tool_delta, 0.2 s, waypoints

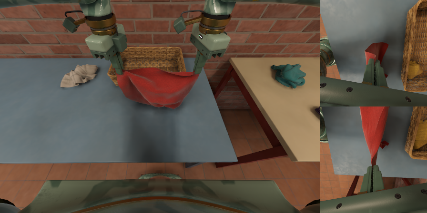R 132 238 319, 0 100 -1, -28 1 96, 2. L -142 240 317, 1 100 -1, 29 1 96, 2. Base. Head 0 56. Camera 498, 0 83 56, 100 0 0

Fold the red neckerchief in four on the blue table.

R492504475500500508498 L506505475500501491499 B500500500
